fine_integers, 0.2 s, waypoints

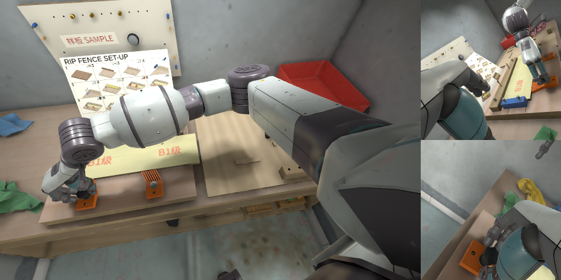R 517 232 85, 1 -1 -100, 25 97 -1, 36, tips 21 30 153, 34 86 155, 9 86 154. L 636 511 242, 9 -33 -94, -22 91 -35, 119, tips 21 14 152, 30 -130 154, 6 -130 154. Base. Head -27 54. Camera 143 -34 655, 53 -27 -81, -46 -89 0
51731,23189,8549,3960,31051,-136,3574,2122,2987,15297,3420,8587,15451,907,8617,15399,63600,51112,24170,-3616,30251,-5388,11900,2140,1353,15194,2992,-12963,15359,580,-13015,15447,0,0,0,-4781,9373

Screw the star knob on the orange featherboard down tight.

51840,23249,8549,-814,31444,-14,3556,2129,3007,15298,3418,8596,15449,907,8650,15383,63585,51132,24101,-3618,30259,-5387,11900,2137,1351,15194,2994,-12958,15361,580,-13010,15449,3,0,-1,-4770,9374
